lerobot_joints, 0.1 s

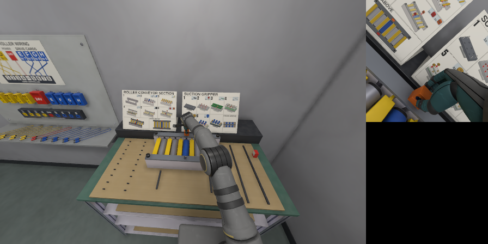R joints -18 55 1 50 -21 42 31, 681 179 140, 1 -2 -100, 100 -3 1, 17, tips 12 24 104, 17 53 105, 3 54 105. Torso joints 578. Base. Camera 27 165 714, 80 5 -60, 6 -100 0
{"j1.pos": -18.0, "j2.pos": 54.8, "j3.pos": 1.0, "j4.pos": 49.7, "j5.pos": -20.8, "j6.pos": 41.9, "j7.pos": 31.2, "grip.pos": 21, "thumb_x.pos": 12.5, "thumb_y.pos": 23.8, "thumb_z.pos": 104.4, "index_x.pos": 17.5, "index_y.pos": 53.4, "index_z.pos": 105.3, "middle_x.pos": 3.2, "middle_y.pos": 54.2, "middle_z.pos": 105.2, "t1.pos": 577.8, "forward.pos": 0.0, "left.pos": 0.0, "turn_left.pos": 0.0}

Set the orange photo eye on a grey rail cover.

{"j1.pos": -18.0, "j2.pos": 54.8, "j3.pos": 1.0, "j4.pos": 49.7, "j5.pos": -20.8, "j6.pos": 41.9, "j7.pos": 31.2, "grip.pos": 28, "thumb_x.pos": 12.3, "thumb_y.pos": 20.7, "thumb_z.pos": 104.7, "index_x.pos": 17.7, "index_y.pos": 56.4, "index_z.pos": 105.6, "middle_x.pos": 3.2, "middle_y.pos": 57.1, "middle_z.pos": 105.5, "t1.pos": 577.8, "forward.pos": 0.0, "left.pos": 0.0, "turn_left.pos": 0.0}
